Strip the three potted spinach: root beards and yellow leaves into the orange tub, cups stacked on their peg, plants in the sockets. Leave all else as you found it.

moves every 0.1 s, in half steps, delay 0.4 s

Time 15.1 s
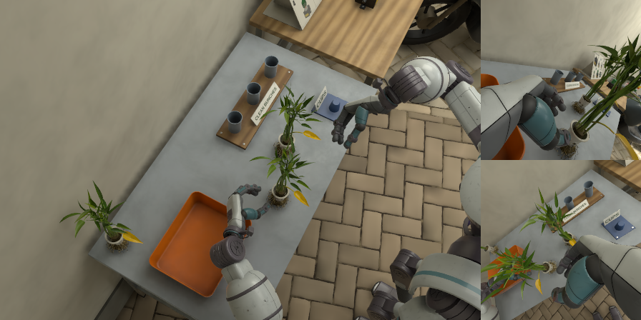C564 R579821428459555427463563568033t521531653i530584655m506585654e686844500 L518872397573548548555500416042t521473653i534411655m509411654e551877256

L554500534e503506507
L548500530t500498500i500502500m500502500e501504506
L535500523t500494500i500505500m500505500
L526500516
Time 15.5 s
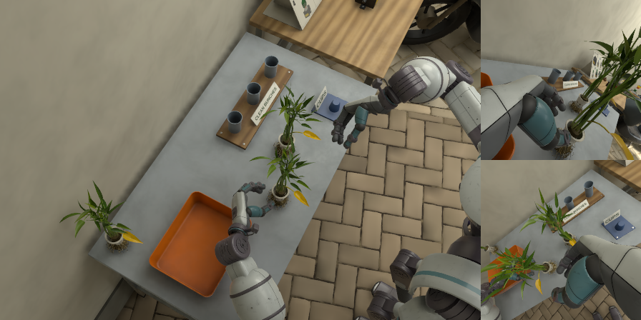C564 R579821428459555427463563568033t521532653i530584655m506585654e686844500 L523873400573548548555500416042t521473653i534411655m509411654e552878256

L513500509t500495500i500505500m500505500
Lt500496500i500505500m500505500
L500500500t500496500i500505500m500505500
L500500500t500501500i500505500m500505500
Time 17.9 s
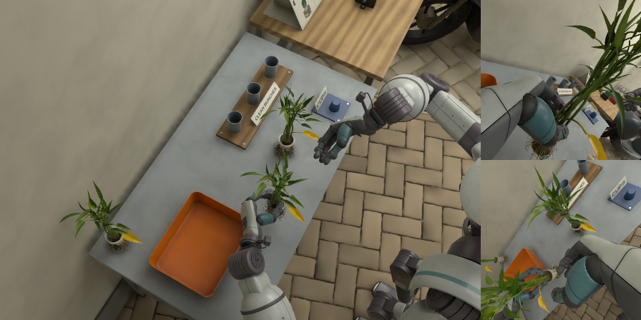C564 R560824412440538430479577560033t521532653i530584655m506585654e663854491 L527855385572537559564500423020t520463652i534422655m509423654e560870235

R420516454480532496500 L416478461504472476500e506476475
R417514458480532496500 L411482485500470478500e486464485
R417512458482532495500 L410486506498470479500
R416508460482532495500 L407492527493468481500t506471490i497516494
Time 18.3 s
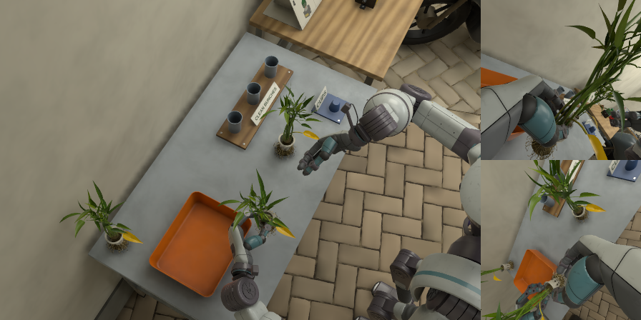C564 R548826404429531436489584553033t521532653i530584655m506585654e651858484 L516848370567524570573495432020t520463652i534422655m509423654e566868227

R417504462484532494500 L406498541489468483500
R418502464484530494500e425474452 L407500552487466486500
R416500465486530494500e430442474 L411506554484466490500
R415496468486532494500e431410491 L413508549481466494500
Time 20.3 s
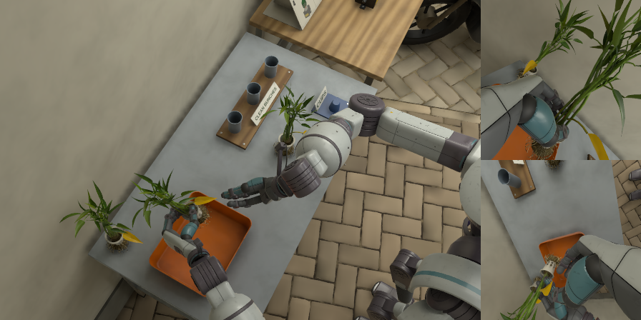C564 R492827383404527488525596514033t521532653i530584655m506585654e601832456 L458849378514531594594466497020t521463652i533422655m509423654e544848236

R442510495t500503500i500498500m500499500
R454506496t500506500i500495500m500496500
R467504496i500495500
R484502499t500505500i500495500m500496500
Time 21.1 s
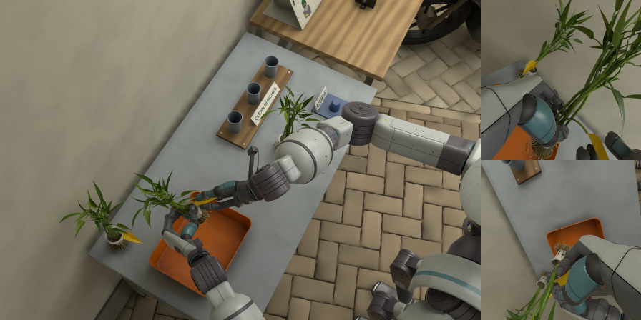C564 R471831382404526491525596513023t521537653i530579655m506581654e595830447 L458849378514531594594466497020t521463652i533422655m509423654e544848236

Rt500505500i500494500m500496500
R500500500t500505500i500500499m500496500
Rt500505500i500501499m500496500
Rt500500499m500495500
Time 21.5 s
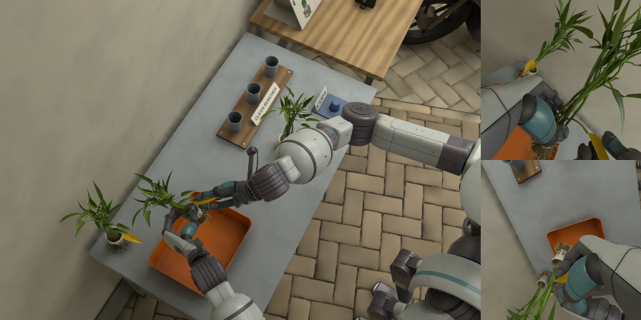C564 R471831382404526491524596513013t522542653i530573655m506576654e594830447 L458849378514531594594466497020t521463652i533422655m509423654e544848236

Rt500499500m500495500
Rm500495500
Rt500503499i500498499m500500499
Rt500507498i500496499m500500499
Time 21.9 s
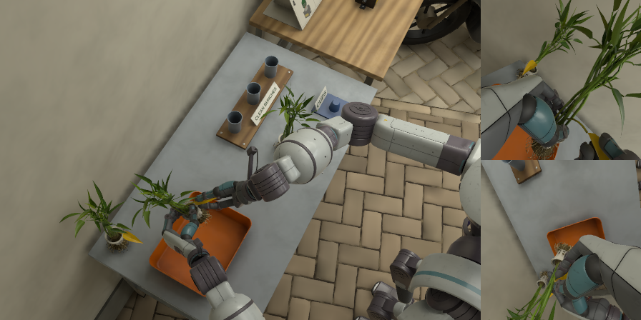C564 R471831382404526491524596513005t522547654i530573655m506571654e594830447 L458849378514531594594466497020t521463652i533422655m509423654e544848236

Rt500505499i500498500m500501499
Rt500505499i500497499m500499499
R503504501m500498499
R503508501i500496499
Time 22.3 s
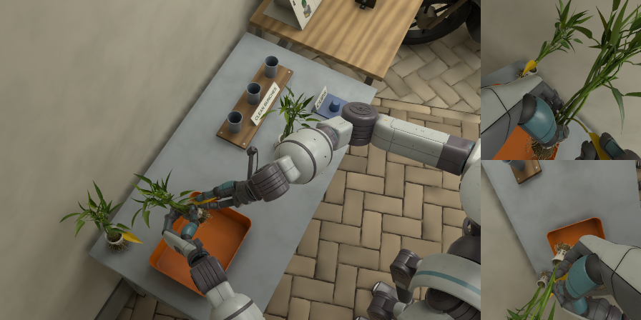C564 R471831382404526491524596513004t522546653i530572654m506569654e594830447 L458849378514530594594466497020t521463653i533422655m509423654e544848236

R503512501t500505498
R503512501
R505510502
R508508503
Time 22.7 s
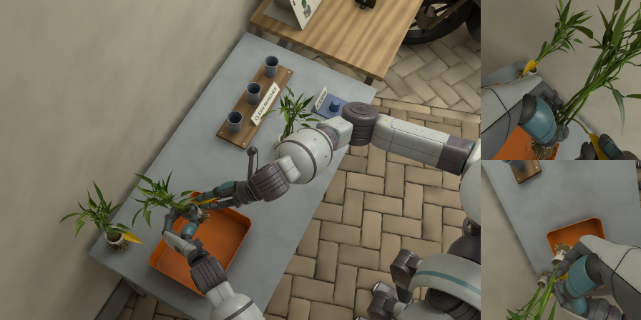C564 R471831382404526491524596513002t522548653i530572654m506569654e594830447 L458849378514531594594466497020t521463652i533422655m509423654e544848236

R520502504
R532500502
R538508495
R536524483
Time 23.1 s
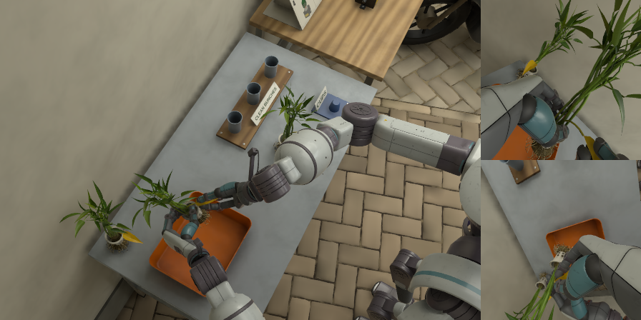C564 R472834382404526491524596513002t522548653i530571654m506569654e595832447 L458849378514531594594466497020t521463652i533422655m509423654e544848236

R526550467503498501500
R514574455507496501500
R504590449511496499500
R496596451512494497500
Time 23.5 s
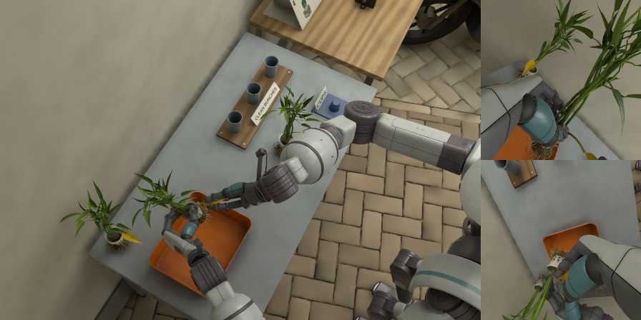C564 R479836381404525491524596513002t522548653i530571654m506569654e598835450 L458848378514531594594466497020t521463652i533422655m509423654e544848236

R487598455515492495500
R481598460521490492500e481498465
R473594467528490489500i499496498e466448472 Lt505472490i498518493
R467582478532488489500t501507498i499495498m500498499e458426469
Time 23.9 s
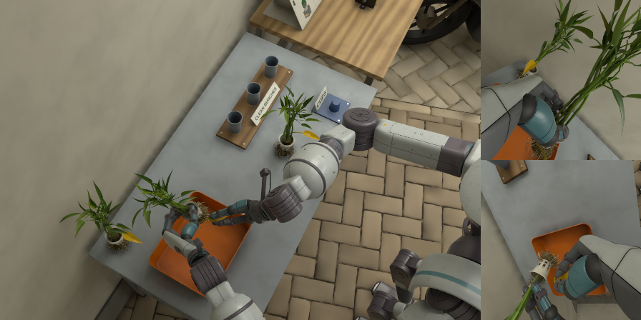C564 R481850373404526490524595519002t522548653i530571654m506569654e598841448 L458849378514531594594466497020t521463652i533422655m509423654e544848236

R467568492533488486500i500495498m500497499e462444463
R470554501532486484500
R473538509533488482500t501507498
R477528511534488483500m500498500e479488457
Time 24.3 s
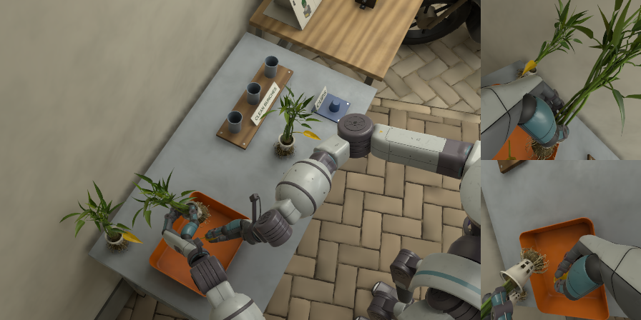C564 R476870366406533488527590535002t521548653i530571654m506569654e594840441 L458849378514531594594466497020t521463652i533422654m509423654e544847236

R483520511534488483500e483492460
R488522512532488484500e485488465
R493514512532488484500
R499512516532488484500t501505499i499496499
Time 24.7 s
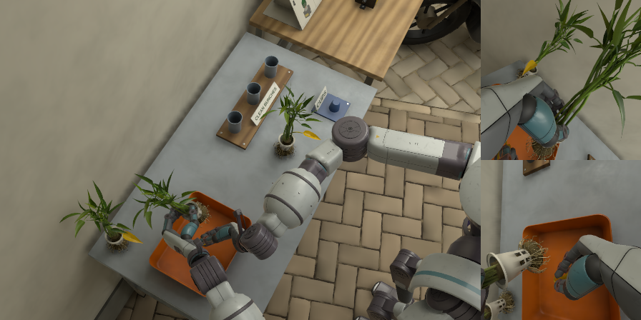C564 R470881366412546489532575558001t522549653i530571654m506568654e587831433 L458849378514531594594466497020t521463652i534422654m509423654e544848236

R505510511529490486500t500502500i500499500m500499500e491496478
R509508509523492489500t500499500i500501500m500501500e497516484
R510506502515494490500e499516489
R508502503511496495500i500501500m500501500
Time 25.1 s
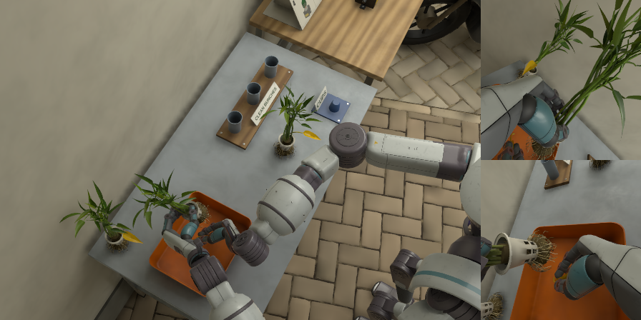C564 R468886369418557493533556576001t522549653i530571654m505568654e584828425 L458849378514531594594466497020t521463652i534422654m509423654e544847236

Rt500499500i500501500m500502500
R503502501504500498500t500497500i500503500m500504500
Rt500492500i500507500m500509500
Rt500489500i500511500m500511500
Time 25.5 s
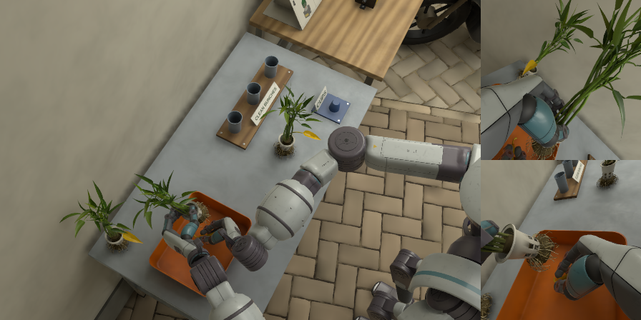C564 R470887371424564497532541585004t522547653i530572654m505569655e583829422 L458849378514531594594466497020t521463652i534422654m509423654e544848236

R500500500t500487500i500512500m500512500
Rt500487500i500512500m500511500
Rt500488500i500512500m500511500
Rt500488500i500511500m500511500
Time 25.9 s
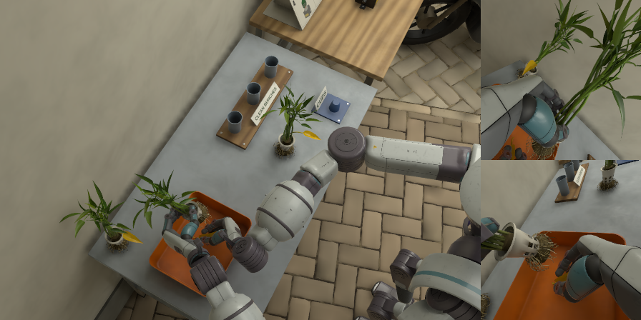C564 R471888371424565499532539586014t522542653i530577654m505576655e583828421 L458849378514531594594466497020t521463652i534422654m509423654e544848236

Rt500490500i500510500m501509500
Ri500505500
Ri500501500m500503500
hold
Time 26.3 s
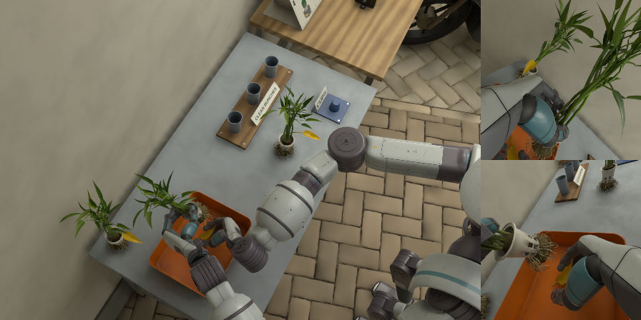C564 R471888371424565499532539586045t521526653i530593654m505591655e583828421 L458849378514531594594466497020t521463652i534422654m509423654e544848236

hold
Ri500499500
hold
R500498500 L500498500
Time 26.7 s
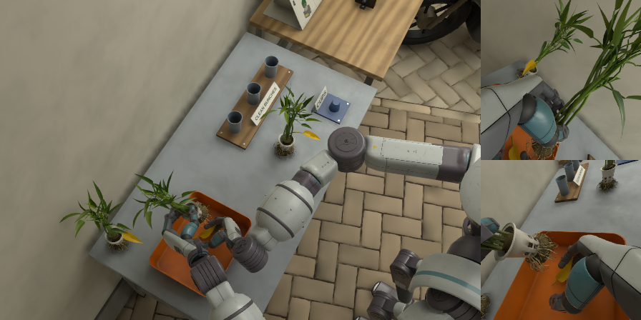C564 R471888371424565499532539586060t521519653i530599654m506598655e583828421 L458849378514531594594466497020t521463652i534422654m509423654e544848236

R502494499 L504488505499502494500
R502486499 L509476509500504487500
R505474497499500503500 L515460517501504479500
R510466497500498504500t500498500i500501500m500501500 L520452524500504473500
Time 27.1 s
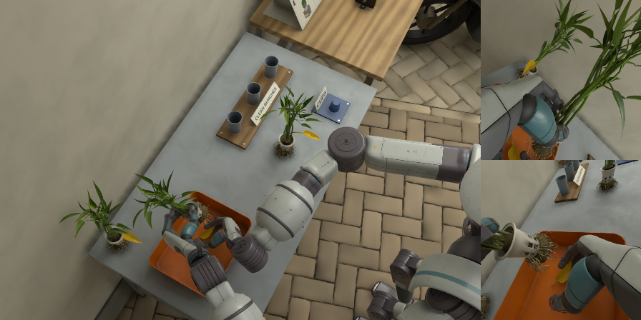C564 R471888371424565499532539586060t521518653i530598654m506598655e583828421 L458849378514531594594466497020t521463652i534422654m509423654e544848236

R517458498498496505500t500495500i500505500m500505500 L528448531499506465500
R524454499499496507500t500491500i500508500m500508500 L534450537497508461500
R532452502498496510500t500489500i500510500m500510500 L540456541497508461500
R537454502497496512500t500490500i500509500m500509500 L542462540495506462500
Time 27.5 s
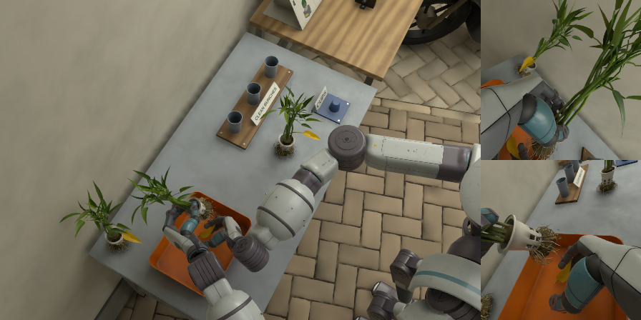C564 R471884371423564499532540586060t521518653i530598654m506598655e583827422 L460843380519528594590456495020t521463652i534422654m509423654e542847238

R542456509497494512500 L544472541494506461500
R546458513498494514500 L543478543494506461500
R553462521496494515500 L543488543494506461500
R555466527496494515500e530478567 L542492540494504461500e481494543
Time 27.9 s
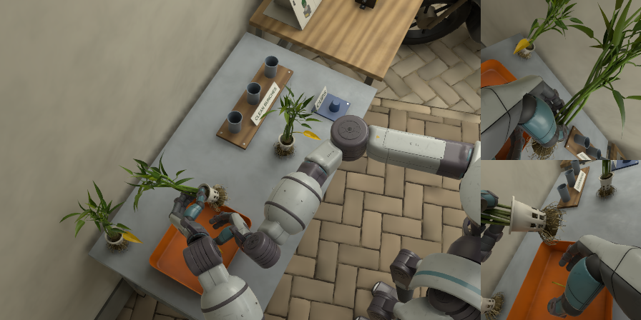C564 R477874370420560496527542587079t521508653i530608654m505608655e584823429 L468834387531523592575434492020t521463652i534422654m509423654e536845246

R558470532495496513500e534460570 L542500535492504461500
R559470538495496513500e535460568 L539504530492502461500
R559474543494498512500 L533512526492502461500
R558476547494500512500 L528518522491502462500
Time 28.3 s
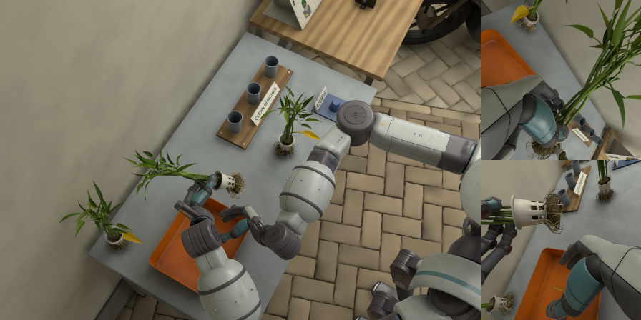C564 R486865373414551491519546587088t521504653i530612654m505612655e589820441 L477830396540517590553415493020t521463652i534422654m509423654e531844257

R556472551493500512500 L519520515491500462500
R554470552492502511500 L512524507491498462500
R550466549493504508500 L503528496490498461500
R544458545495504507500 L496530487490498461500
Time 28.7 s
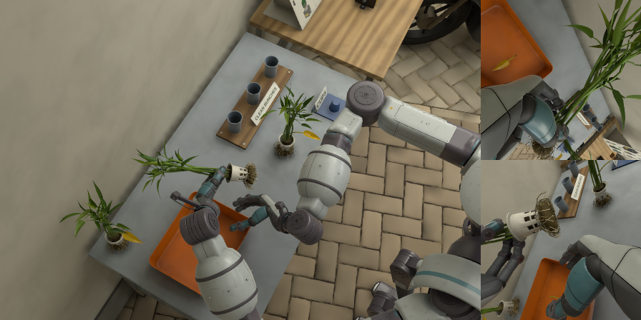C564 R498859381410542488512551585088t521504653i530612654m505612655e597814455 L485831401544510589528404497020t521463652i534422654m509423654e528845264

R537448540494506505500 L482532476491496462500
R529438533494508505500 L474536468491494464500
R520430519495508503500e514464515 L466532461492494466500
R511430508496506502500e502440504 L464528458492496470500
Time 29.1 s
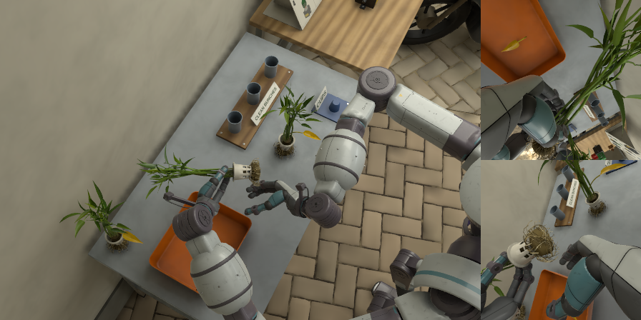C564 R509852391407535488510556583088t521504653i530612654m505612655e607813468 L487836402545504589500400504020t521463652i534422654m509423654e527846269

R504444500498504501500e496426497 L467518465495496480500
R501462497e495446494 L478514477497498488500
R499478498500502500500e496470495 L488504490497498495500
R500494500
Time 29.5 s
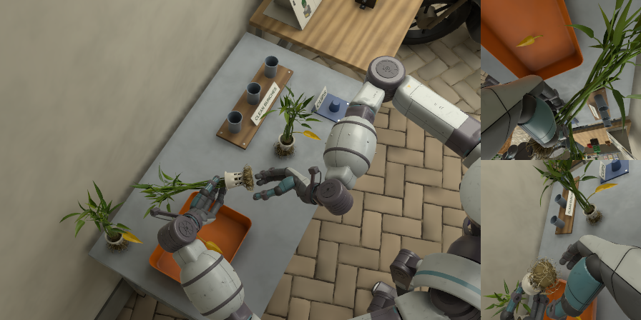C564 R515839397406532490512559580088t521504653i530612654m505612655e613809475 L481842396542498591475404510020t521463652i534422654m509423654e528848270

Lt506472491m499515493
hold
hold
R490504503499498498500
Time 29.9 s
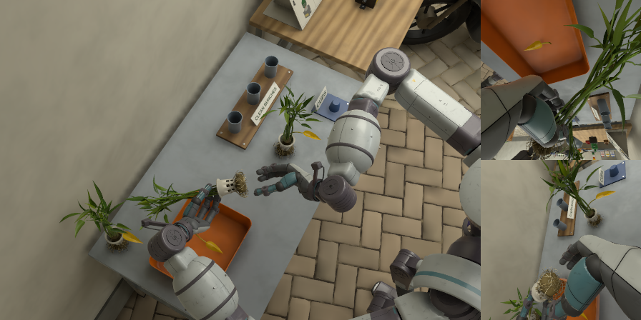C564 R515832397405531492513560579088t521504653i530612654m505612655e612798474 L477845391540497592467406512020t521463652i534422654m509423654e528848270

R479506508
R466510512500496496500
R459514511
R456516506501498497500
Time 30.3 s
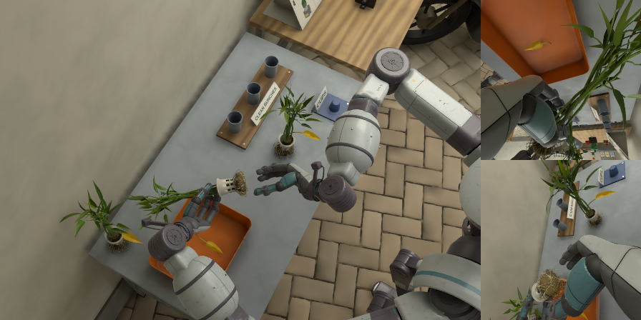C564 R514832397405532492513560579088t521504653i530612654m505612655e612797474 L477844391540498592467406512020t522463653i534422654m509424654e527848270

R460514500t500504500i500497500m500499500
R468510498t500507500i500494500m500495500
R479508497t500507500i500494500
R490504498t500506500i500494500m500495500
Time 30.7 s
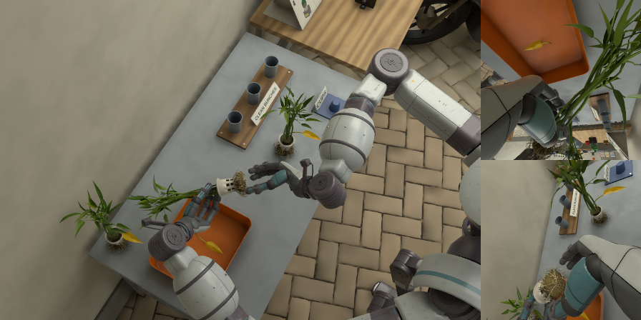C564 R508834399406534490513560579088t521504653i530612654m505612655e612798474 L477845392540498592467406512020t522463653i534422654m509424654e527848270

R496500500t500505500i500494500m500495500
Rt500500501i500499500m500495500
Rm500495500
Rt500505500i500497500m500499499
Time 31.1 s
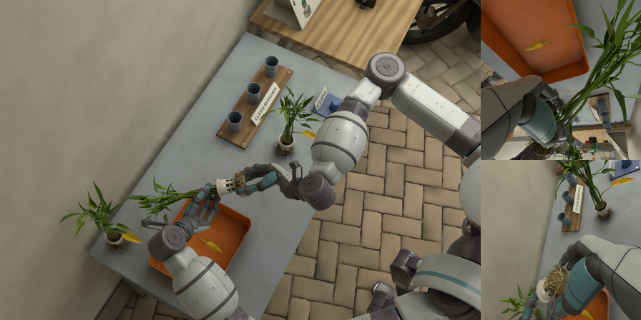C564 R502837398406534490513559579076t521510653i530606654m506607655e609800471 L477845391540498592467406512020t522463653i534422654m509424654e527848270

Rt501517499i499489500m500497499
Rt501528497i499483499m500494499
Rt502530496i499480499m501491499
Rt502530496i500479498m501490499
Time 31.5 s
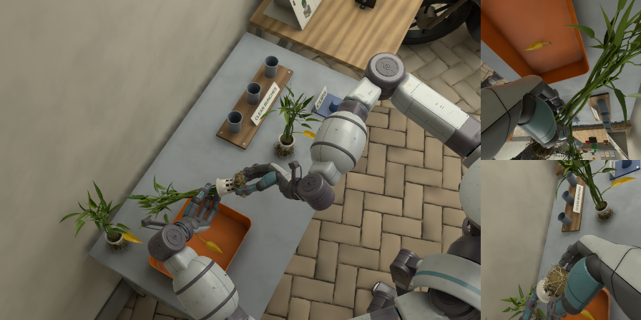C564 R502836398406534490513559579074t521510654i530605654m505603655e609800471 L477845391540497592467406512020t522464653i534422654m509424654e527848270

Rm501489499
hold
Rm500490498
hold
R504500500
R509498500
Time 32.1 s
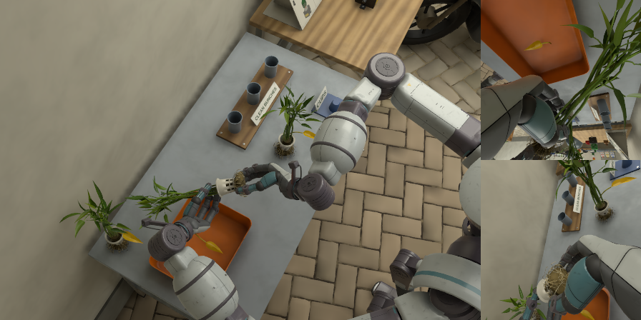C564 R501836398406534490513560579067t521514653i530603655m506602655e609800471 L477845391540497592467406512020t522464653i534422654m509424654e527848270

R512496501
R512494501
R514494502
R516494501
R519492502
R515494499
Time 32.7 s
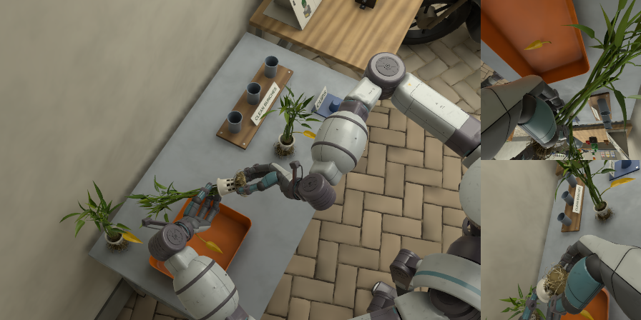C564 R502836398406534490513560579067t521514654i530602655m506601655e609800472 L478844392540497591467406512020t521464653i534422654m509424654e527848270

R520496495499498498500
R526498485496494497500
R524508466494490496500
R515524448491484495500e495512494
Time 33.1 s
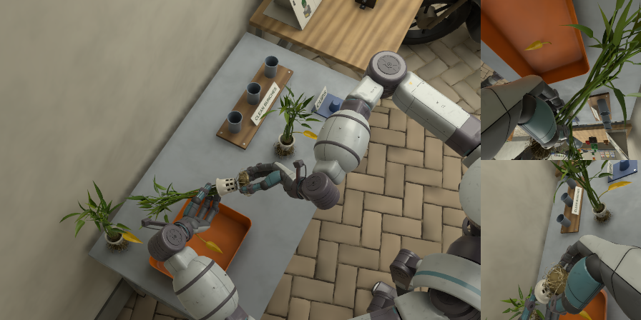C564 R505835399406534490513559579067t521514654i530602655m506601654e611799473 L477845391540497592467406512020t522464653i534422654m509424653e527848270

R497544430490480494500
R479556426491478491500 L499500498t504470490m499513494
R463568424493478490500
R453568431496478491500
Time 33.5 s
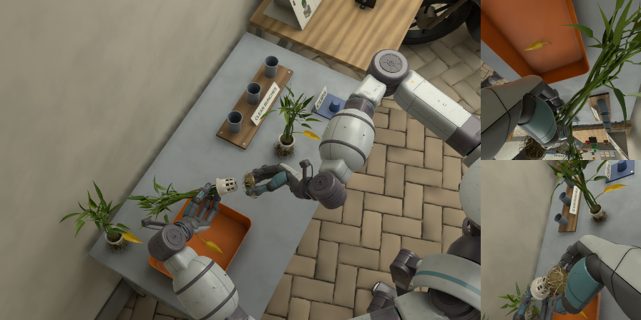C564 R510835395407535486511561578067t521514654i530602655m506601654e612800474 L477844392540497592467406512020t522464653i534422654m509424653e527848270

R447572437497482490500
R443572443499484489500
R437572448501486488500e460526446
R433572453504488489500e461524443
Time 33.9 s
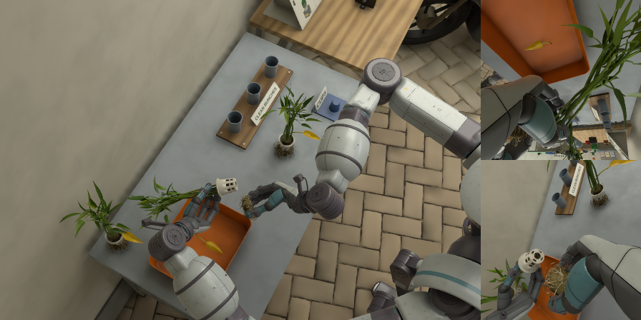C564 R506846380413539471503565576067t521514654i530602655m506601654e607806469 L477845391540497592467406512020t522464653i534422654m509424654e528847270

R428572457506492488500e456522432
R425572461507494488500e454526424
R418566464512496488500e459550415
R417562467514498487500e461556406
